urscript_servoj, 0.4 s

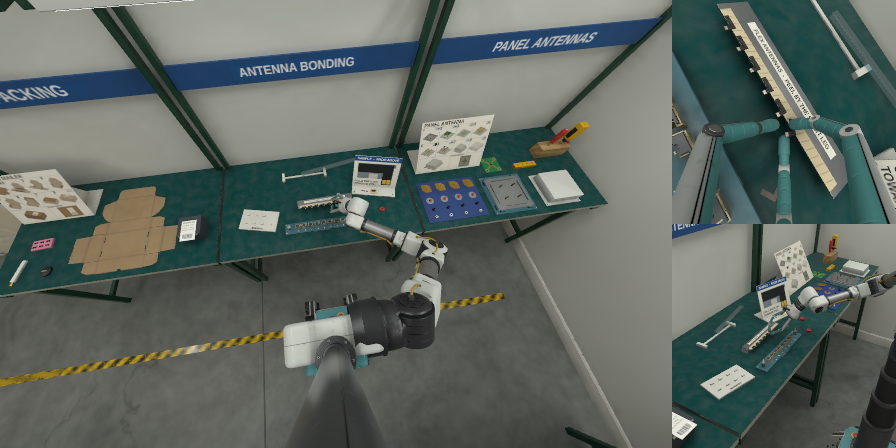R joints 40 39 -68 97 31 -48 118, 670 -104 32, 54 31 -78, 55 -84 4, 16, tips 0 -14 199, 13 7 199, -12 7 199. Torso joints 459. Base. Camera 38 -17 1161, 41 -6 -91, -16 -99 0
servoj([0.6924, 0.6830, -1.1950, 1.6985, 0.5441, -0.8309, 2.0633])
rq_move(232)
set_thumb([0.000, -0.014, 0.199])
set_index([0.013, 0.007, 0.199])
set_middle([-0.012, 0.007, 0.199])
set_torso([0.459])
set_base([0.000, 0.000, 0.0000])

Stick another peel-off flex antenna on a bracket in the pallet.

servoj([0.8005, 0.6569, -1.2168, 1.6508, 0.7850, -0.9402, 2.0158])
rq_move(234)
set_index([0.011, 0.006, 0.199])
